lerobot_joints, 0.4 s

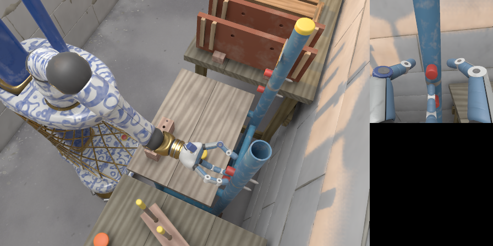R joints 20 46 15 113 -12 -66 119, 728 -45 1078, 100 4 0, 3 -82 -57, 72, tips 0 -44 147, 38 22 147, -38 22 147. Torso joints 588. Base. Camera 714 -296 1869, -19 38 -90, 90 43 -1
{"j1.pos": 19.6, "j2.pos": 45.8, "j3.pos": 14.7, "j4.pos": 112.6, "j5.pos": -12.3, "j6.pos": -66.1, "j7.pos": 119.3, "grip.pos": 51, "thumb_x.pos": 0.0, "thumb_y.pos": -44.5, "thumb_z.pos": 146.6, "index_x.pos": 38.2, "index_y.pos": 22.0, "index_z.pos": 146.7, "middle_x.pos": -37.8, "middle_y.pos": 21.9, "middle_z.pos": 146.9, "t1.pos": 587.6, "forward.pos": 0.0, "left.pos": 0.0, "turn_left.pos": 0.0}

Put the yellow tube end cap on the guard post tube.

{"j1.pos": 19.7, "j2.pos": 45.7, "j3.pos": 14.7, "j4.pos": 113.1, "j5.pos": -12.3, "j6.pos": -66.5, "j7.pos": 119.3, "grip.pos": 56, "thumb_x.pos": 0.0, "thumb_y.pos": -47.8, "thumb_z.pos": 146.6, "index_x.pos": 41.7, "index_y.pos": 24.2, "index_z.pos": 146.7, "middle_x.pos": -41.8, "middle_y.pos": 24.0, "middle_z.pos": 147.1, "t1.pos": 587.6, "forward.pos": 0.0, "left.pos": 0.2, "turn_left.pos": 0.0}
